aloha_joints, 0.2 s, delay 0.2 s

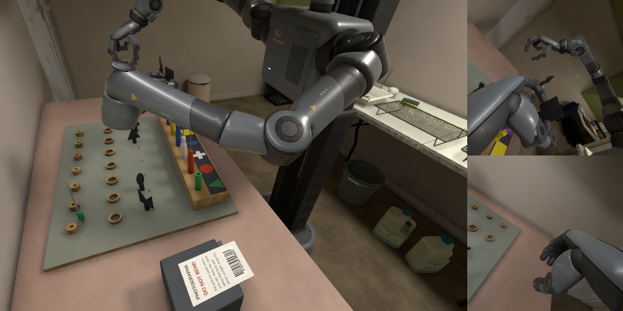R joints 70 103 -71 103 -92 50 -151, 559 -368 1024, 0 1 -100, 99 -11 0, 35, tips 17 21 123, 26 72 125, 6 73 125, -13 40 66. L joints 57 30 -43 75 141 -83 20, 469 -74 1053, -95 -32 -1, -32 93 17, 20, tips 17 -21 108, 26 -70 109, 6 -45 65, -13 -41 59. Torso joints 632. Base. Camera 621 606 1315, -40 -69 -60, -90 43 10
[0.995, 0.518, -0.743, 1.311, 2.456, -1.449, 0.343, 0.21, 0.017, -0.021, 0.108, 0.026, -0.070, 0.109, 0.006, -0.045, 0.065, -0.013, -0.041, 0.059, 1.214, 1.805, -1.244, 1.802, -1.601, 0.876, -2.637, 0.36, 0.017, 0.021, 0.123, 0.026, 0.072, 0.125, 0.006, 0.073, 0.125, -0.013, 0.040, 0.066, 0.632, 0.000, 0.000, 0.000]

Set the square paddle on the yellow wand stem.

[0.994, 0.516, -0.744, 1.308, 2.455, -1.449, 0.341, 0.20, 0.017, -0.021, 0.108, 0.026, -0.070, 0.109, 0.006, -0.045, 0.065, -0.013, -0.042, 0.058, 1.214, 1.805, -1.244, 1.802, -1.601, 0.876, -2.637, 0.36, 0.017, 0.021, 0.123, 0.026, 0.072, 0.125, 0.006, 0.072, 0.124, -0.013, 0.040, 0.066, 0.632, 0.000, 0.000, 0.000]
